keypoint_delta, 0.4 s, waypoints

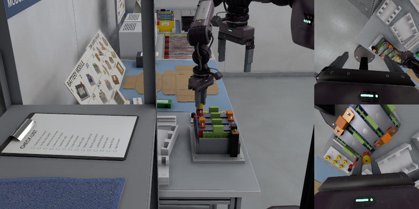R 168 664 1427, 0 100 0, -68 0 -73, 25. L 235 390 1136, 0 100 0, -51 0 86, 110. Base. Camera 829, -1 42 91, 100 2 0

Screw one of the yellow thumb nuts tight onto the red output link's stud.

R500506499494501493507501507 L500500500 B500500500
